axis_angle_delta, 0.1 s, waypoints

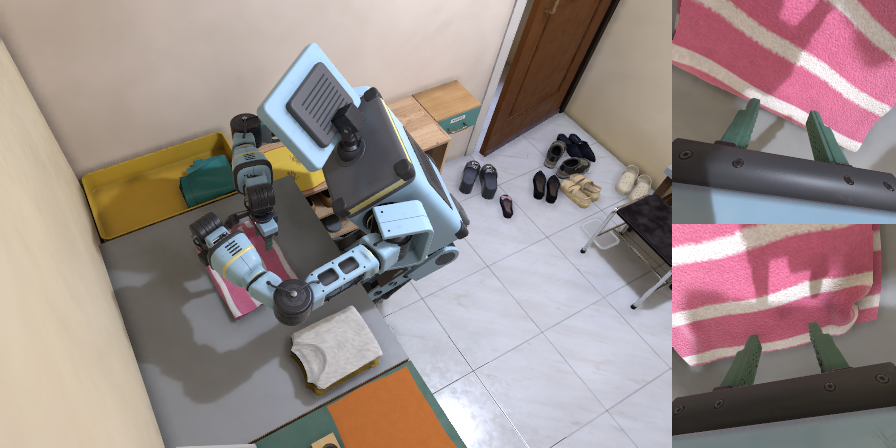R 426 57 415, 3 0 -100, 31 -95 1, 56. L 569 136 417, -3 -2 -100, -56 83 0, 55. Base. Camera 478 1008 1754, -17 -57 -80, -97 24 4

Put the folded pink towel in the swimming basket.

right position: -0.4 1.2 -0.3; rotation: 0.18 0.05 0.98 1.6
left position: 0.0 0.0 -0.4; rotation: 0.00 0.00 -1.00 8.0
base: -0.1 0.0 0.0
